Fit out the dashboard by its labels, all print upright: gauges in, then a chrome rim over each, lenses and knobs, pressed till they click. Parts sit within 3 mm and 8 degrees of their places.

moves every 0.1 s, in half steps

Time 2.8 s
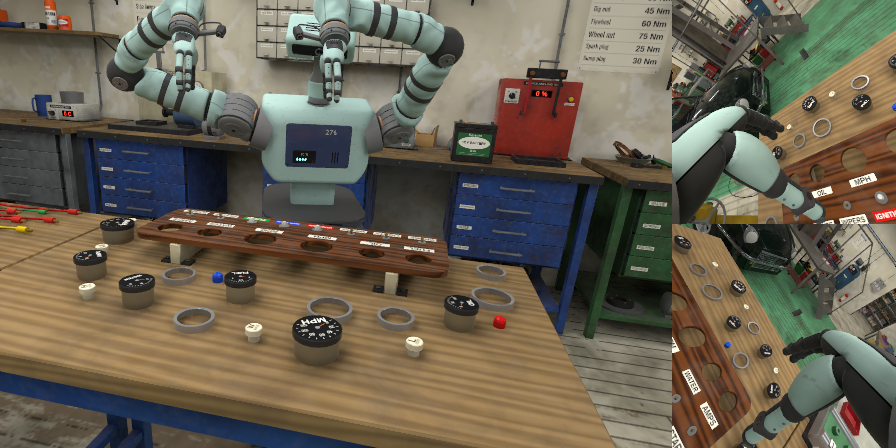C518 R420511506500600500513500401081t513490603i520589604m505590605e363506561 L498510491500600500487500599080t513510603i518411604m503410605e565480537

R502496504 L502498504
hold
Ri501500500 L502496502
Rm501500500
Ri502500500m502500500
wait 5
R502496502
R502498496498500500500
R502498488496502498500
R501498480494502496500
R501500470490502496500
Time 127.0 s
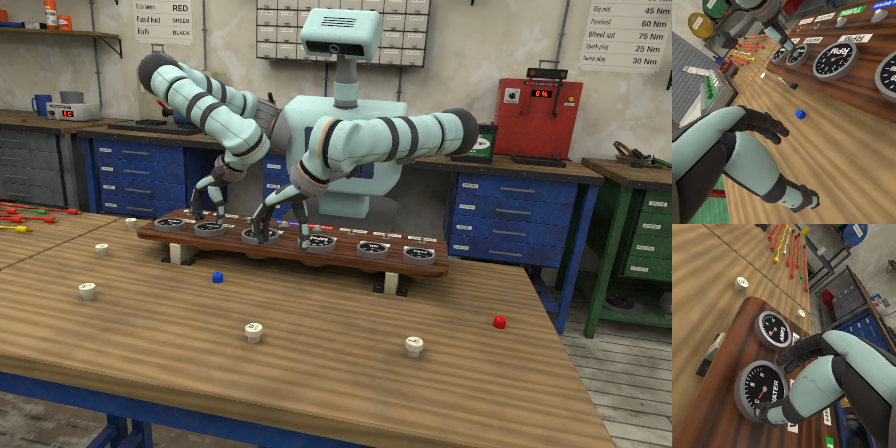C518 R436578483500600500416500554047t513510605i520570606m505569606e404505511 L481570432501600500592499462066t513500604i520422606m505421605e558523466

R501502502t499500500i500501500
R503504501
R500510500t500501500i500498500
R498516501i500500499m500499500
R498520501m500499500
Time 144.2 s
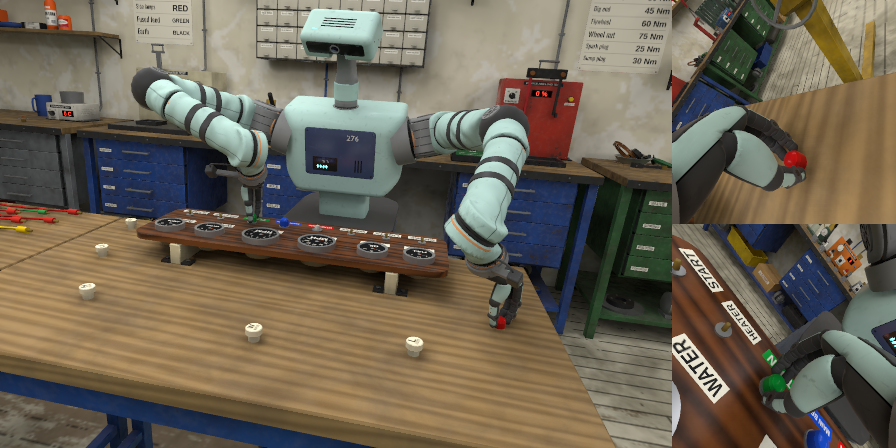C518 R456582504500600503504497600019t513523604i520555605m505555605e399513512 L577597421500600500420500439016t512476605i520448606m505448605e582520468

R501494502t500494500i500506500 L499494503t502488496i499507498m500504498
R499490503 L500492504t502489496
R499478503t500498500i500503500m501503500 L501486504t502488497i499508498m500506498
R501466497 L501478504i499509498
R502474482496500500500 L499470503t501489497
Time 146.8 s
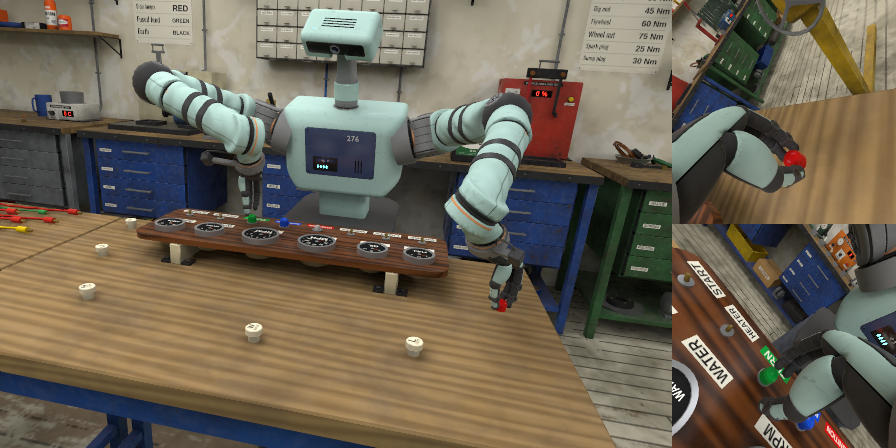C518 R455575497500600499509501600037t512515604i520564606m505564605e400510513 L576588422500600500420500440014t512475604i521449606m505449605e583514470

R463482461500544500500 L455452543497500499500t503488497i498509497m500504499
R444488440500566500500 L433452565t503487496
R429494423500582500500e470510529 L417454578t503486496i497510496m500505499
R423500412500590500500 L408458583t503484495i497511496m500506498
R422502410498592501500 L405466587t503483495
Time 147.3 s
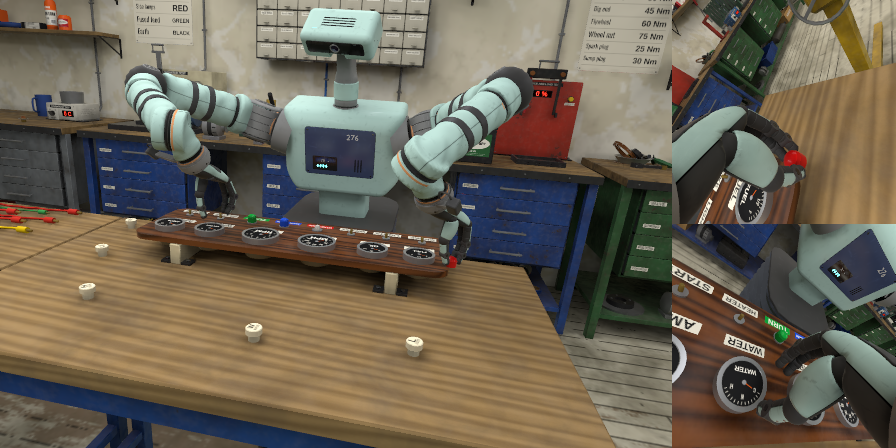C518 R438573477500600501572499570041t512513604i520566606m505566605e392512521 L555576441501600498420500440014t513475604i520449606m505449605e584503474

R420504411498594501500 L406476588503498501500
R422506410498594501500 L408486588
R422510410498594501500 L406492588
R422514410498594501500 L406496588
R422518410498596501500 L406498588
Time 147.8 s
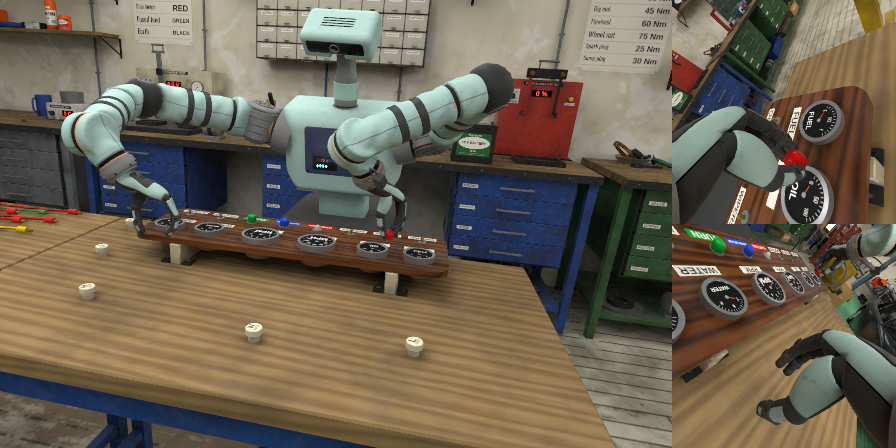C518 R416576452501600501599499487041t512513604i520566606m505566605e388519524 L529574465501600499420500439013t514475604i520449606m505449605e574502472

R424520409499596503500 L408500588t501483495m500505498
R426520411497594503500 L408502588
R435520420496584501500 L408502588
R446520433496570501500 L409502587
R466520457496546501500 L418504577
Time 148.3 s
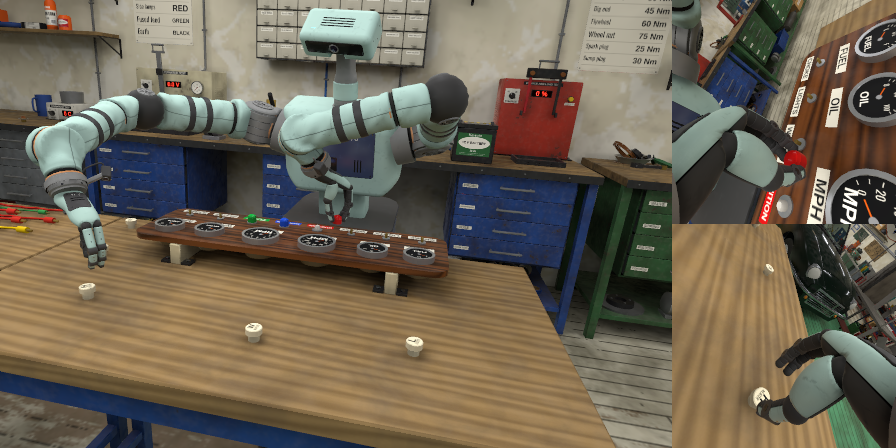C518 R397583431501600500563500422041t512513604i520566606m505566605e391525519 L503574488501600499420500439013t513475605i520449606m506449605e553508470

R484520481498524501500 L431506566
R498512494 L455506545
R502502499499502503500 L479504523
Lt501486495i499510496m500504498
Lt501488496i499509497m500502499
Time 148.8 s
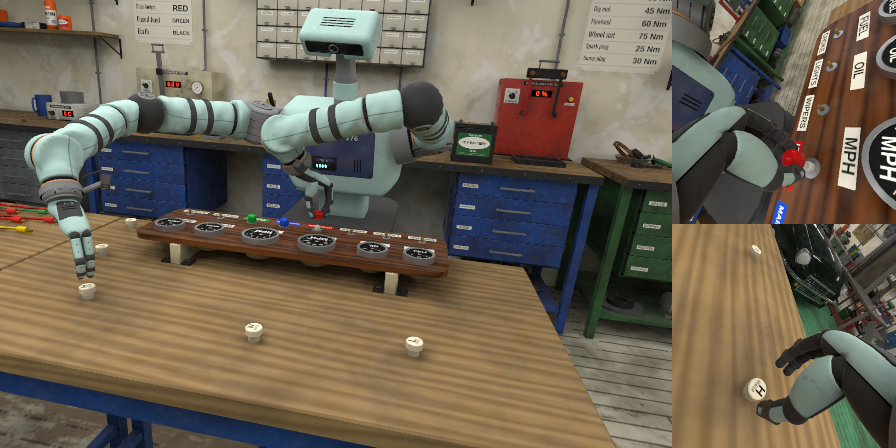C518 R396586429500600500558500418041t512513604i520566606m505566605e392527517 L495576495500600499421500439013t512475604i520449606m506449605e542512472

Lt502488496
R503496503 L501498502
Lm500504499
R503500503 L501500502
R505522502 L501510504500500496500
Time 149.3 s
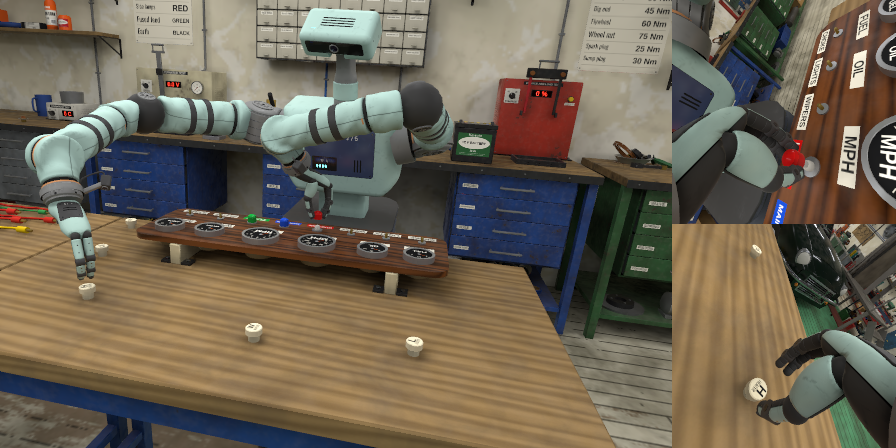C518 R396587429500600500558500418041t512513604i520566606m505566605e392527517 L494576496501600500421500439014t512475604i521449606m506448606e542512472

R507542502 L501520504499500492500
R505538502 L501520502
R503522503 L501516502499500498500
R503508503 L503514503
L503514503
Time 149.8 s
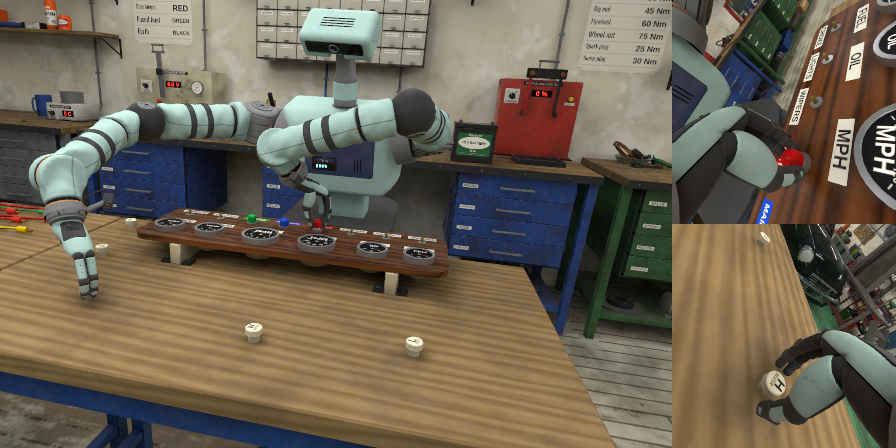C518 R396595429500600500558500418041t512513604i520566606m505566605e392531516 L494582496505600499421503439014t512475604i521449606m506449606e539515472

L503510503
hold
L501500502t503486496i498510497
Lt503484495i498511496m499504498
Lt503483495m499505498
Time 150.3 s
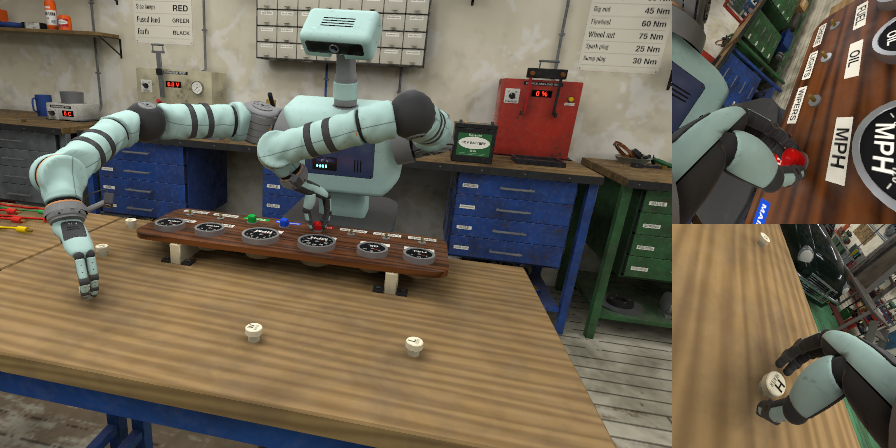C518 R396595429500600500558500418041t512513604i520566606m505566605e392532516 L494583496505600499421503439013t513475604i521449606m506449605e539516472

hold
R505494502
hold
R505494502
hold
